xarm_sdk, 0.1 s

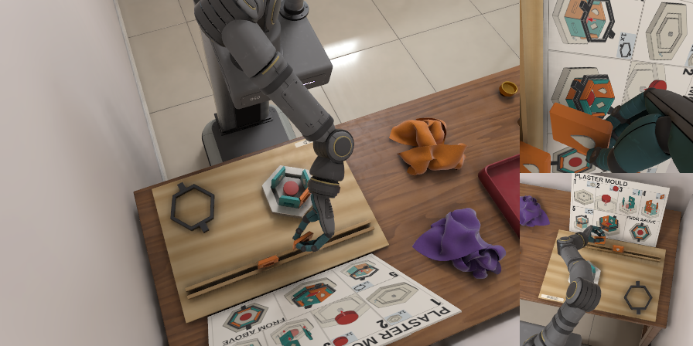R 596 -80 131, 18 -75 -63, 97 23 1, 5, tips 12 29 104, 18 46 105, 3 47 105. Base. Camera 729 -212 870, -39 12 -91, 32 95 -1
arm.set_servo_cartesian([596.0, -79.8, 130.7, 179.4, 50.9, 102.9])
arm.set_gripper_position(52)
arm.move_thumb(12.4, 29.0, 104.4)
arm.move_index(18.3, 46.3, 104.6)
arm.move_middle(3.4, 46.8, 105.3)
base.move(0.0, 0.0, 0.0)

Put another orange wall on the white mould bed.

arm.set_servo_cartesian([576.6, -73.0, 146.9, 179.4, 50.9, 124.7])
arm.set_gripper_position(0)
arm.move_thumb(12.6, 38.2, 101.6)
arm.move_index(17.7, 41.7, 102.9)
arm.move_middle(3.1, 43.6, 103.4)
base.move(0.2, 0.0, 0.0)
